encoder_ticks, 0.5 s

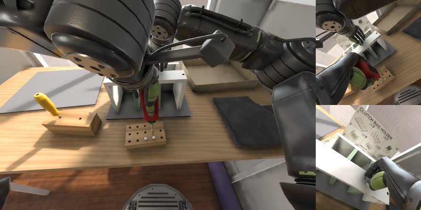R joints 104 16 -79 93 68 -92 71, 513 12 202, 1 1 -100, 100 7 1, 1, tips 16 40 122, 21 55 124, 5 57 124, -13 62 121, -28 64 109. L joints 125 23 -79 127 96 -97 105, 310 17 229, -2 -3 -100, -100 2 2, 36, tips 15 -21 124, 21 -72 126, 4 -72 125, -13 -68 122, -27 -68 109. Torso joints 285. Base. Head 0 47. Camera 99 1 453, 68 0 -73, 0 -100 0
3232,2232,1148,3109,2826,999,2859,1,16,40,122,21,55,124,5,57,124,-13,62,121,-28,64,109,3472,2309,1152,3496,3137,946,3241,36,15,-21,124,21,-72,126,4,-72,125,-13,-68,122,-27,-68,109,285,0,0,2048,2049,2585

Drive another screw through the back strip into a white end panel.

3223,2231,1139,3112,2825,1000,2861,12,15,34,124,21,61,125,4,60,125,-13,62,121,-28,64,109,3465,2298,1144,3508,3126,952,3263,21,16,-54,113,20,-52,120,4,-62,122,-12,-63,120,-27,-68,109,285,0,0,2048,2047,2584
